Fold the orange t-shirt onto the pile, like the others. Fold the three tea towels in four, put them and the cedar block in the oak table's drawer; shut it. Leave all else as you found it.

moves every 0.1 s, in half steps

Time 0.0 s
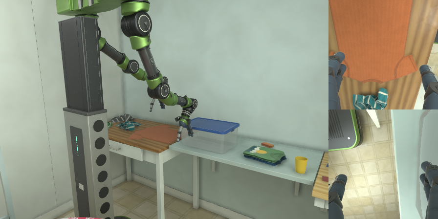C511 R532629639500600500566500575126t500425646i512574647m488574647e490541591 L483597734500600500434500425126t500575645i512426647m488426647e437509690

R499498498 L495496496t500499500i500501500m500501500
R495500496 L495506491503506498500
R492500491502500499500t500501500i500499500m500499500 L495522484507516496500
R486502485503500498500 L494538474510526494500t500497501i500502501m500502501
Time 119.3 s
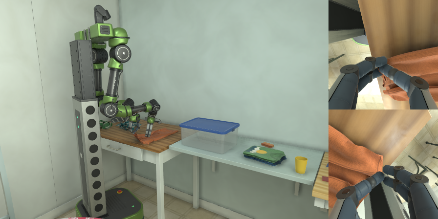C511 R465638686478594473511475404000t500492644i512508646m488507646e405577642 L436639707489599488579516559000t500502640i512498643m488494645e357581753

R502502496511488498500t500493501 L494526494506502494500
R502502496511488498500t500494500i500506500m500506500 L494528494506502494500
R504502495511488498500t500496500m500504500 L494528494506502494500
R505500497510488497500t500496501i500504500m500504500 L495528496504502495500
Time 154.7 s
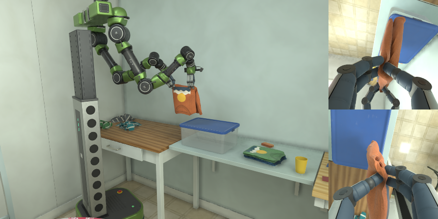C511 R547545655504600498463500407000t500493641i512510644m488510644e468541649 L515545672544587476549499587000t500508643i512492645m488491646e415530714

L499498494
R496496500
hold
hold
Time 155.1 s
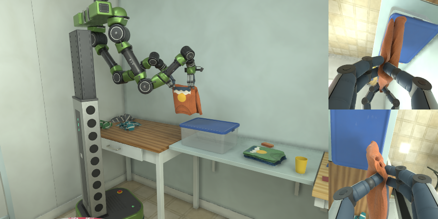C511 R547545655505600498463500407000t500493641i512510644m488510644e468540649 L515545672544587476549499587000t500508643i512493645m488491646e415529714

L496498500502498499500
hold
B499499501
L497498502500500500500 B491495507
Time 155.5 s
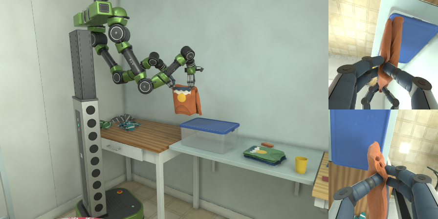C511 R547545655505600498463500407000t500493641i512510644m488510644e468540649 L515545671544587477548498587000t500508643i512493645m488491646e415529713

B478487516
L493496497 B465479525
B455473531
B450469535
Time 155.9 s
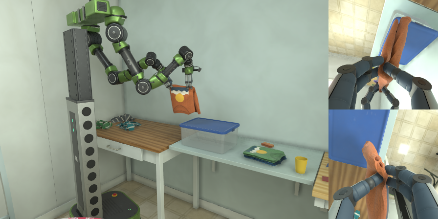C511 R541545652505600498470499405000t500493641i512510644m488510644e464540641 L509544666546587480542499591000t500508643i512493645m488491646e407529702

B449469536
R499500503500498500500 B454471533
B462477527
B475484518
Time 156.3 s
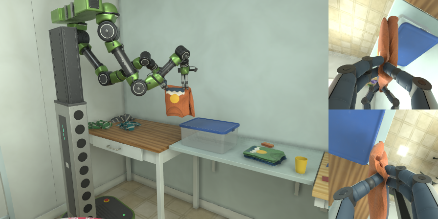C511 R535545645505600499479500402000t500493641i512510644m488510644e460540629 L501544656548587485534498594000t500508643i512493645m488491646e397529684

B489493509
B499497502
B501494501
B500487502
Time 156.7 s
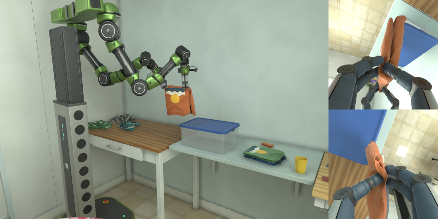C511 R536545648505600498481499402000t500493641i512510644m488510644e460540627 L502544658548587485533499595000t500508643i512493645m488491646e396529681

B499479504
B499473505
B499467506
B499463507
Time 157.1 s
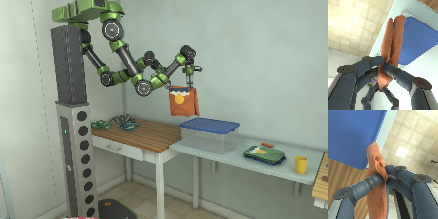C511 R544545639505600499482500402000t500493641i512510644m488510644e467540620 L510544649548587486531498595000t500508643i512493645m488491646e403529673

B499458508
B499454510
B499450510
B499447511
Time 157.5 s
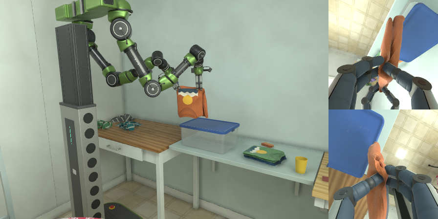C511 R557545631505600499485499401000t500493641i512510644m488510644e480540609 L523544640548587487529498596000t500508643i512493645m488491646e415529661

B499444511
B499442511
B499440511
B499439512
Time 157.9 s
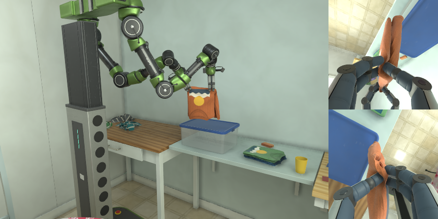C511 R574545618505600499488500401000t500493641i512510644m488510644e498540595 L540544627549587489526498597000t500508643i512493645m488491646e431529645

B499439512
B499440512
B499441511
B499443511
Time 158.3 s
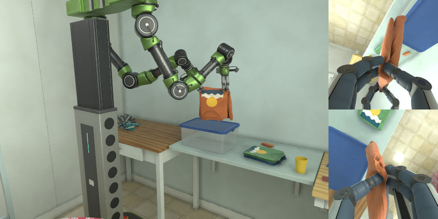C511 R592545608505600499491500400000t500493641i512510644m488510644e517540582 L558544615549587490522498597000t500508643i512493645m488491646e448529629

B499445511
B499448511
B499451510
B499456508
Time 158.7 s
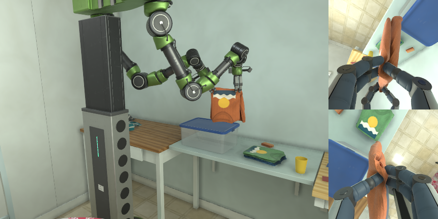C511 R608545599505600499494500400000t500493641i512510644m488510644e533540570 L573544605549587492519498598000t500508643i512493645m488491646e463529615

B499460507
B499465507
B500470506
R496496500 B500477505
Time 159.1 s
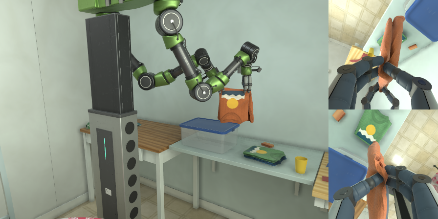C511 R618545593505600499496500400000t500493641i512510644m488510644e545540563 L584544598549587493518498598000t500508643i512493645m488491646e474529606

B500483503
B499488502
hold
B500496503
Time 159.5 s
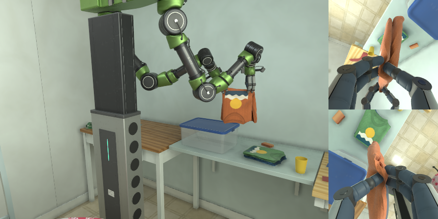C511 R622545591505600499497500400000t500493641i512510644m488510644e550540560 L587545596549587493517498599000t500508643i512493645m488491646e478529603

B499492507
B498484512
B496477517
B496470522
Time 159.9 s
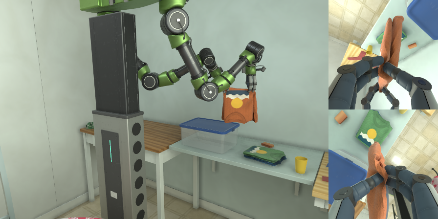C511 R625545594505600499500499400000t500493641i512510644m488510644e554540559 L590544597550587495513498599000t500508643i512493645m488491646e481529600

B495464527
B494458532
B493453536
Rt500520489 B493449539
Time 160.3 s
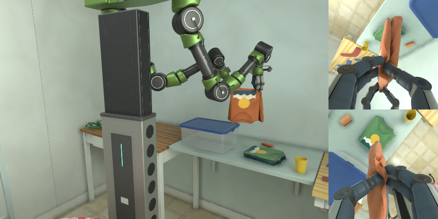C511 R634545596505600500508500400000t500493641i512510644m488510644e566540556 L599544597550587499505498600000t500508643i512493645m488491646e490529590

B493446541
B493444543
Ri500481491 B493442545
Rm500481491 B493440546
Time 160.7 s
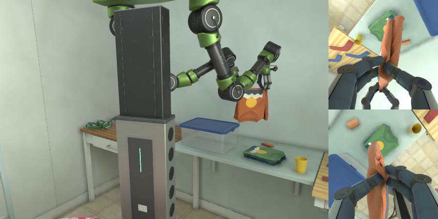C511 R646545602505600501521500402000t500494641i512510644m488510644e584540554 L611544599550587505493498600000t500507643i512493645m488491646e504529579

B493440545
B493442544
B493444543
B493447541
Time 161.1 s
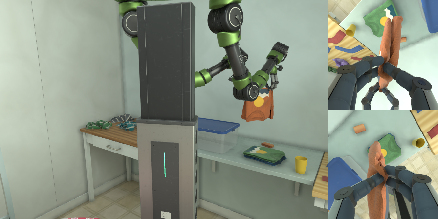C511 R660545611505600501534500406000t500494641i512509645m488510645e603540555 L626544603548587512479498598000t500507643i512493645m488491646e520529569

Rm500481491 B493450538
B494455534
B495460531
B495466526
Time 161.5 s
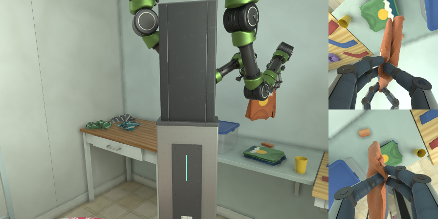C511 R668545618505600502543500410000t500493641i512509645m488509645e617540557 L635544606547587517469498595000t500507643i512493645m488491646e534529562

B496472521
B497479516
B498487511
B498494505
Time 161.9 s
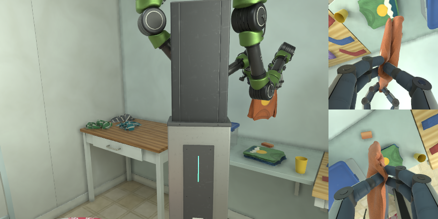C511 R671545622504600502547500412000t500494641i512509645m488509645e624540558 L639545608546587519465498594000t500507643i512493645m488491646e541529560

B497496504
B491493508
L498498497 B483486515
B475478522
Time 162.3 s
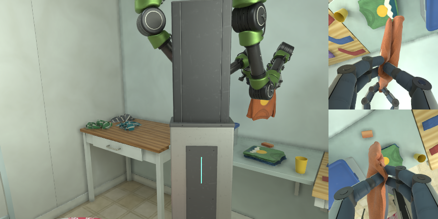C511 R670545622505600502550499413000t500494641i512509645m488509645e626540556 L637544608546587520463499593000t500507643i512493645m488491646e542529556

B468471528
B462466534
B457461538
B453457542
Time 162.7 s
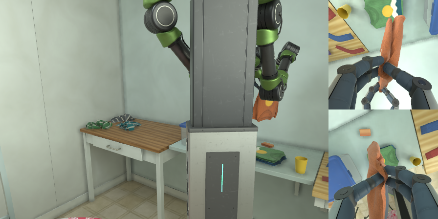C511 R673545615504600503558500419000t500494641i512509645m488509645e634540548 L642544598543587525454498589000t500507643i512493645m488491646e551529540

B450454546
B449452548
B448451548
B447452548
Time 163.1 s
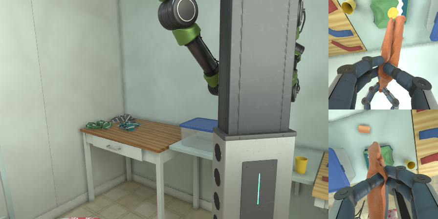C511 R676545610504600503569499427000t500494641i512509645m488509645e646540538 L647544589540587530442498581000t500507643i512493645m488491646e565529519

B448453547
B451455545
B455459541
B460464537
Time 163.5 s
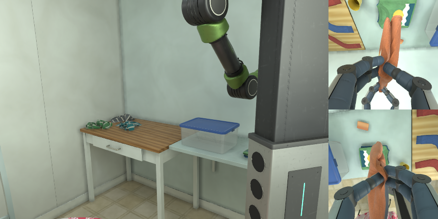C511 R679545605503600504577500437000t500494641i512509645m488509645e659540530 L654544580535587535432498573000t500507643i512493645m488491646e581529501

B465469532
B472474526
Rm500481491 B478481519
B486488512
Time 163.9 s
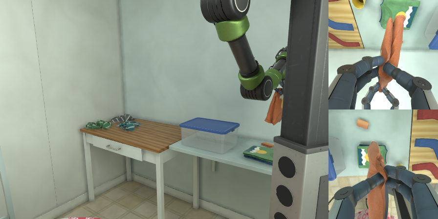C511 R681545603503600504581500442000t500494641i512509645m488509645e667540526 L658544577533587537427498568000t500507643i512493645m488491646e592529491

B493495506
hold
hold
hold
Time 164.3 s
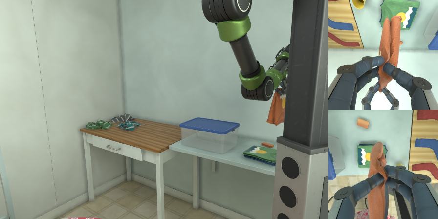C511 R680545603503600504582499443000t500494641i512509645m488509645e668540525 L657544577533587537427498568000t500507643i512493645m488491646e593529489

hold
hold
hold
hold
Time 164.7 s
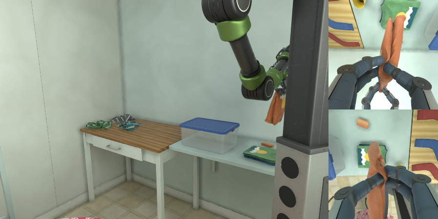C511 R681545603503600504582500442000t500494641i512509645m488509645e668540525 L658544576533587538427498568000t500507643i512493645m488491646e593529489

hold
hold
hold
hold
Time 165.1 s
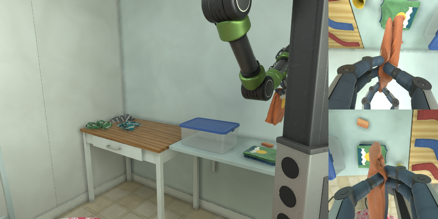C511 R681545603503600504582499443000t500494641i512509645m488509645e668540525 L657544577533587537427498568000t500507643i512493645m488491646e593529489

hold
hold
hold
hold
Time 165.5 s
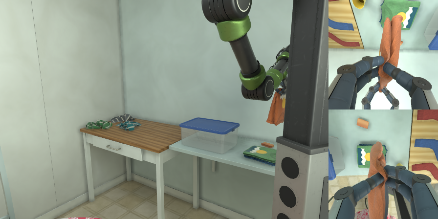C511 R681545603503600504582500443000t500494641i512509645m488509645e668540525 L658544576533587538427498568000t500507643i512493645m488491646e593529489

hold
hold
hold
hold
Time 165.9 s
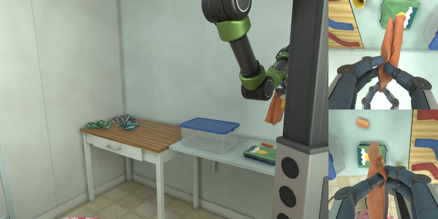C511 R681545603503600504582500443000t500494641i512509645m488509645e668540525 L658544577533587537427498568000t500507643i512493645m488491646e593529489

hold
hold
hold
hold
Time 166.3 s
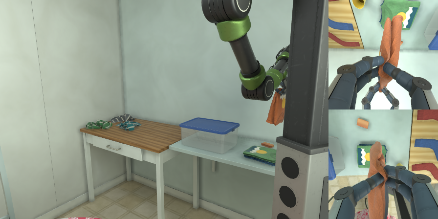C511 R681545603503600504582500443000t500494641i512509645m488509645e668540525 L658544576533587538427498568000t500507643i512493645m488491646e593529489

hold
hold
hold
L498498497
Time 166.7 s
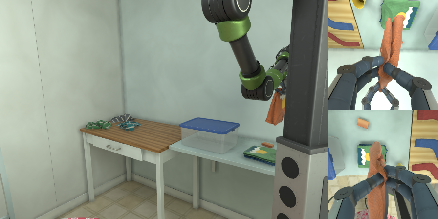C511 R681545603503600504582500443000t500494641i512509645m488509645e668540525 L658544576533587538427498568000t500507643i512493645m488491646e593529489

hold
hold
hold
hold
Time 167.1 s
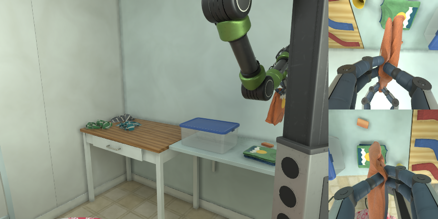C511 R681545603503600504582500443000t500494641i512509645m488509645e668540525 L658544577533587538427498568000t500507643i512493645m488491646e593529489

hold
hold
hold
hold
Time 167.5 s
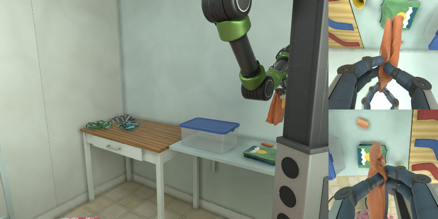C511 R681545603503600504582500443000t500494641i512509645m488509645e668540525 L658544577533587538427498568000t500507643i512493645m488491646e593529489

hold
hold
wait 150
R498498497
R498504497 L498504497
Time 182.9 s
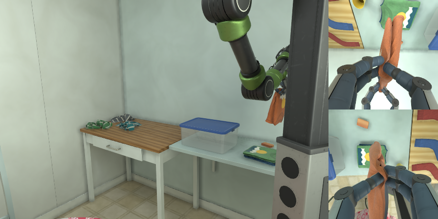C511 R681545603503600504582500443000t500494641i512509645m488509645e668540525 L658544577533587538427498568000t500507643i512493645m488491646e593529489

R498514497e501516502 L498514497e501514502
R498530497e501532502 L498530497e501530502
R498546497e501546502 L498546497e501546502
R499558498e499554498 L498558497e500552500
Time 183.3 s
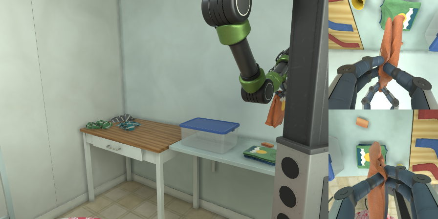C511 R681549603503600504582500443000t500494641i512509645m488509645e668544525 L658549576533587538427498568000t500507643i512493645m488491646e593533489

R499560498e499556498 L499562498e500554500
R498560497e499556498 L498562497e500556500
R498556497e500556500 L498556497e501554502
R498554497e500554500 L498554497e501554502
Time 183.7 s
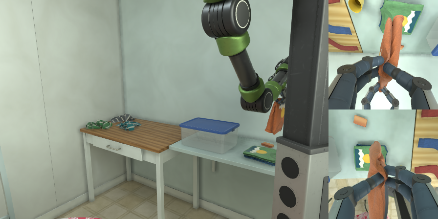C511 R681560603503600504582500443000t500494641i512509645m488509645e668554525 L658559577533587537427498568000t500507643i512493645m488491646e593542489

R498550497e501552502 L498550497e501552502
R498550497e501552502 L498550497e501552502
R498550497e501552502 L498550497e501552502
R501550497e501552502 L498552497e501552502
